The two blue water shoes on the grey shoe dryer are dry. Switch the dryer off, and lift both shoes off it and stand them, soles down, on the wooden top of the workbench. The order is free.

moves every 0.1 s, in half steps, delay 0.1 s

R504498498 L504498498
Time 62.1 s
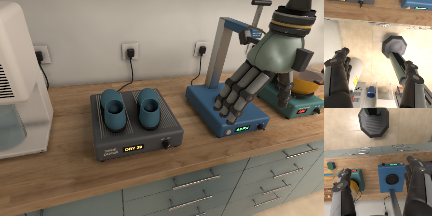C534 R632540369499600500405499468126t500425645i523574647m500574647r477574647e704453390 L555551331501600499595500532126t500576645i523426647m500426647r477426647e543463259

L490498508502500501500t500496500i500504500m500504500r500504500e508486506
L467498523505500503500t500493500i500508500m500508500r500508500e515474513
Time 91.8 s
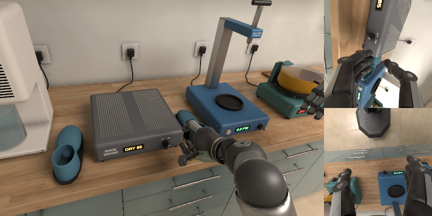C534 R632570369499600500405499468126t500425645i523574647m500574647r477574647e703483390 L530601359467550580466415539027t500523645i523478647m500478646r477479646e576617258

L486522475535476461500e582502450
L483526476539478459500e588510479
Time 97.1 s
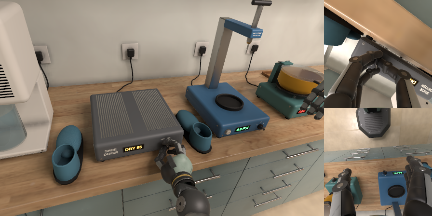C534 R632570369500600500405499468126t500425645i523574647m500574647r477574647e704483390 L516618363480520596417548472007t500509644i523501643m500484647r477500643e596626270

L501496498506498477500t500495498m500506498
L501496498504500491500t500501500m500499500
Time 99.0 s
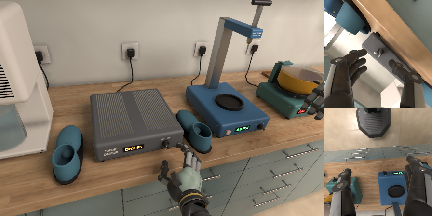C534 R633570369499600500405499468126t500425645i523574647m500574647r477574647e703483390 L521612347483518597427563475057t500536645i523464646m500462646r477464646e599622255

hold
L504498498m500501500
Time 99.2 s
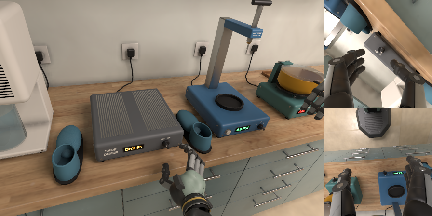C534 R633570369499600500405499468126t500425645i523574647m500574647r477574647e703483390 L522611345483518597427563475062t500539645i523461646m500460646r477461646e601621253

hold
hold
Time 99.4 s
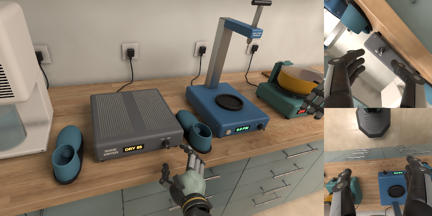C534 R632570369500600500405499468126t500425645i523574647m500574647r477574647e703483390 L522612345483517597427564476062t500540645i523461646m500460646r477461646e601621253

hold
hold
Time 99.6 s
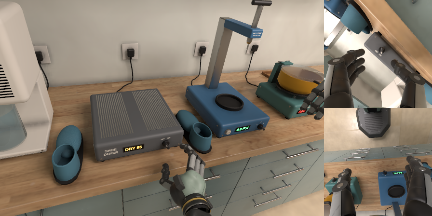C534 R632570369500600500405499468126t500425645i523574647m500574647r477574647e703483390 L522611345483517597427563476062t500540645i523461646m500460646r477461646e601621253

L501498498
hold
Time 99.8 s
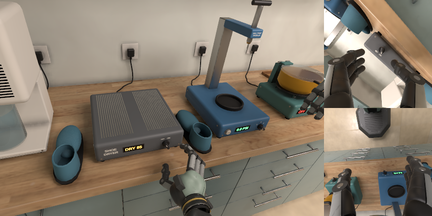C534 R633570369499600500405499468126t500425645i523574647m500574647r477574647e703483390 L522612345483517597427563476062t500540645i523461646m500460646r477461646e601621253

hold
hold
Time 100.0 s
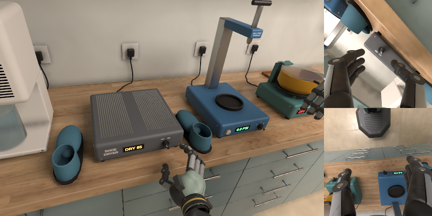C534 R632570369499600500405499468126t500425645i523574647m500574647r477574647e703483390 L522612345483517597427564476062t500540645i523461646m500460646r477461646e601621253

hold
hold
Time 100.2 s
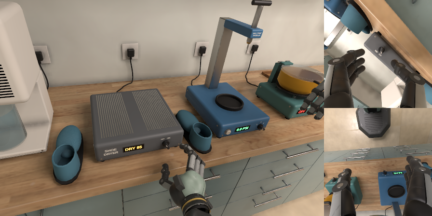C534 R632570369499600500405499468126t500425645i523574647m500574647r477574647e703483390 L522611345483517597427564476062t500540645i523461646m500460646r477461646e601621253

done
